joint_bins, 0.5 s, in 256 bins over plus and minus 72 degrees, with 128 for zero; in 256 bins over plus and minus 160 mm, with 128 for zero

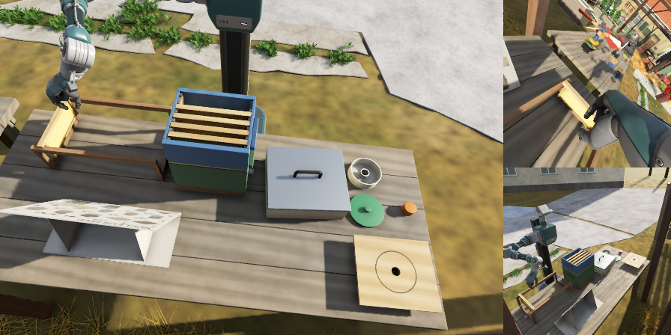R joints 113 73 -115 98 59 -92 99, 512 -482 238, 0 0 -100, 25 -97 0, 11, tips 15 29 124, 15 65 126, 6 44 74, -10 40 66, -22 39 59. Torso joints 621. Base. Camera 1139 140 1052, -50 0 -87, -9 99 5

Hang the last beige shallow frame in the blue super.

119 125 122 98 131 141 131 29 128 128 128 128 128 128 128 128 128 128 128 128 128 128 128 128 128 128 128
